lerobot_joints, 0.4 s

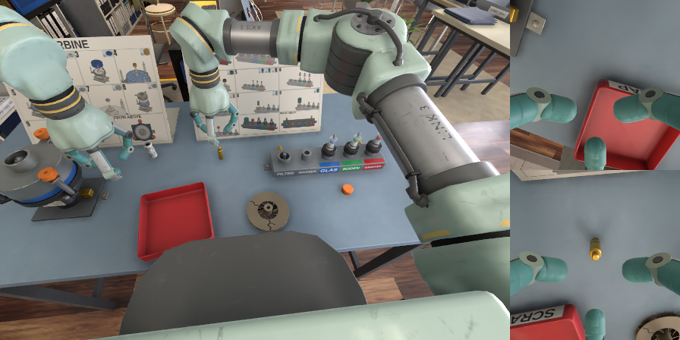R joints 101 1 -98 72 -110 104 -20, 531 55 103, 0 0 -100, -55 -83 0, 50, tips 0 -33 140, 28 16 140, -28 16 140. L joints 120 54 -112 120 -105 101 -2, 413 268 135, 0 0 -100, 85 -53 0, 33, tips 0 25 133, 22 -12 132, -21 -12 132. Torso joints 302. Base. Head -6 52. Camera 101 -5 489, 61 -6 -79, -10 -99 0
{"right_j1.pos": 101.1, "right_j2.pos": 1.4, "right_j3.pos": -97.9, "right_j4.pos": 71.6, "right_j5.pos": -110.0, "right_j6.pos": 104.4, "right_j7.pos": -20.2, "right_grip.pos": 35, "right_thumb_x.pos": 0.0, "right_thumb_y.pos": -32.9, "right_thumb_z.pos": 139.9, "right_index_x.pos": 28.4, "right_index_y.pos": 16.3, "right_index_z.pos": 139.6, "right_middle_x.pos": -28.3, "right_middle_y.pos": 16.3, "right_middle_z.pos": 140.0, "left_j1.pos": 119.9, "left_j2.pos": 54.1, "left_j3.pos": -112.1, "left_j4.pos": 119.9, "left_j5.pos": -105.2, "left_j6.pos": 101.1, "left_j7.pos": -2.0, "left_grip.pos": 23, "left_thumb_x.pos": 0.0, "left_thumb_y.pos": 24.6, "left_thumb_z.pos": 132.8, "left_index_x.pos": 21.6, "left_index_y.pos": -12.1, "left_index_z.pos": 132.3, "left_middle_x.pos": -21.2, "left_middle_y.pos": -12.0, "left_middle_z.pos": 132.3, "t1.pos": 301.6, "forward.pos": 0.0, "left.pos": 0.0, "turn_left.pos": 0.0, "pan.pos": -5.9, "tilt.pos": 52.0}

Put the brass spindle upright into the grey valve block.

{"right_j1.pos": 101.1, "right_j2.pos": 1.4, "right_j3.pos": -97.9, "right_j4.pos": 71.6, "right_j5.pos": -110.0, "right_j6.pos": 104.4, "right_j7.pos": -20.2, "right_grip.pos": 100, "right_thumb_x.pos": 0.0, "right_thumb_y.pos": -81.8, "right_thumb_z.pos": 146.7, "right_index_x.pos": 70.7, "right_index_y.pos": 40.9, "right_index_z.pos": 146.0, "right_middle_x.pos": -70.8, "right_middle_y.pos": 41.1, "right_middle_z.pos": 146.4, "left_j1.pos": 119.9, "left_j2.pos": 54.2, "left_j3.pos": -112.1, "left_j4.pos": 119.9, "left_j5.pos": -105.2, "left_j6.pos": 101.1, "left_j7.pos": -2.0, "left_grip.pos": 23, "left_thumb_x.pos": 0.0, "left_thumb_y.pos": 24.1, "left_thumb_z.pos": 132.8, "left_index_x.pos": 21.7, "left_index_y.pos": -12.1, "left_index_z.pos": 132.3, "left_middle_x.pos": -21.2, "left_middle_y.pos": -12.1, "left_middle_z.pos": 132.2, "t1.pos": 301.6, "forward.pos": -0.1, "left.pos": -0.1, "turn_left.pos": 0.0, "pan.pos": -5.7, "tilt.pos": 52.0}
